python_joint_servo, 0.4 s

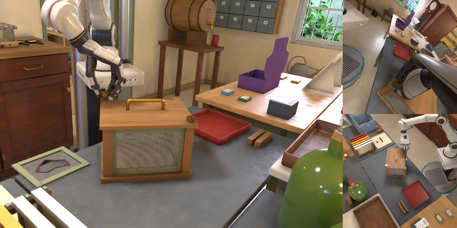R joints 29 34 82 0 103 -161, 580 -159 953, 1 1 -100, -2 100 1, 19, tips 21 48 176, 30 86 177, 6 89 177, -18 84 173, -39 88 155. Torso joints 496. Base. Camera 1534 -450 1282, -79 48 -38, 49 87 8
arm.servo_j([0.499, 0.593, 1.431, 0.004, 1.803, -2.810])
arm.gripper.move(0.019)
arm.move_thumb(0.021, 0.048, 0.176)
arm.move_index(0.030, 0.086, 0.177)
arm.move_middle(0.006, 0.089, 0.177)
arm.move_ring(-0.018, 0.084, 0.173)
arm.move_little(-0.039, 0.088, 0.155)
torso.move(0.496)
base.move(0.000, 0.000, 0.000)

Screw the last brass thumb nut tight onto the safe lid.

arm.servo_j([0.496, 0.595, 1.433, 0.008, 1.796, -2.807])
arm.gripper.move(0.003)
arm.move_thumb(0.021, 0.057, 0.174)
arm.move_index(0.030, 0.082, 0.176)
arm.move_middle(0.006, 0.082, 0.176)
